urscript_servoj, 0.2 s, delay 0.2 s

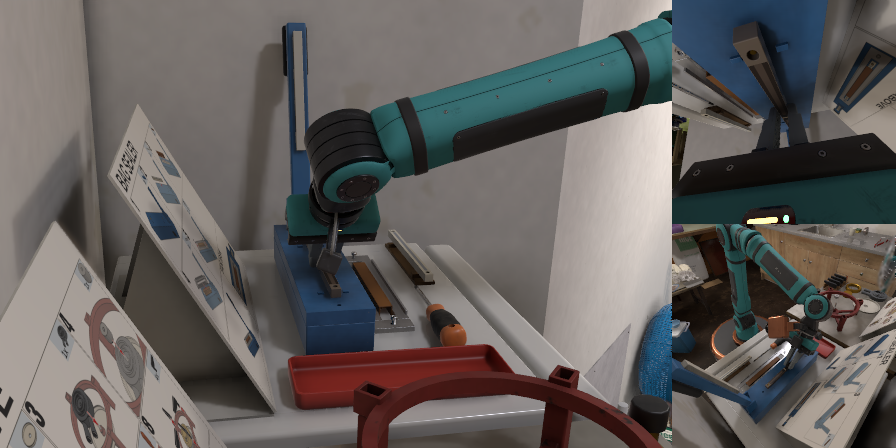R joints 15 6 101 -42 73 97, 667 -310 82, -10 -63 -77, 99 -15 0, 12. Camera 975 570 429, -33 -89 -31, -94 34 2
servoj([0.2617, 0.1101, 1.7622, -0.7321, 1.2703, 1.6895])
rq_move(227)

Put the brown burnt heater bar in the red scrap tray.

servoj([0.2274, 0.0338, 1.7883, -0.7263, 1.1998, 1.5282])
rq_move(234)
